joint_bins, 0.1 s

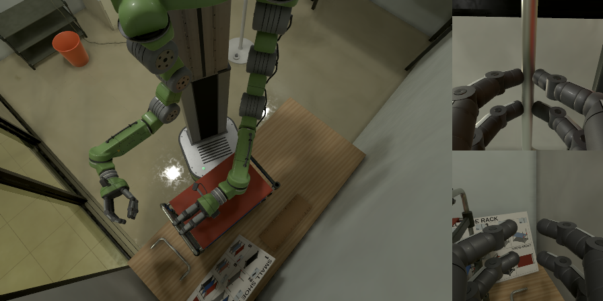R joints 68 -16 31 83 114 -89 35, 460 -487 388, 99 12 0, 12 -99 0, 18, tips 18 -17 147, 18 17 146, -18 17 146, -18 -17 147. L joints -34 20 18 57 96 -46 -71, 565 -322 418, 29 -96 0, 1 0 -100, 6, tips 19 11 146, 18 -11 146, -18 -10 146, -18 12 146. Torso joints 831. Base. Camera 663 -226 1303, -31 16 -94, 38 92 3

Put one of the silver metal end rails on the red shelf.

128 128 128 128 128 128 128 36 128 128 128 128 128 128 128 128 128 128 128 128 128 128 128 128 128 128 127 0 128 128 128 128 128 128 127 128 129 127 128 128 128 128 128 128
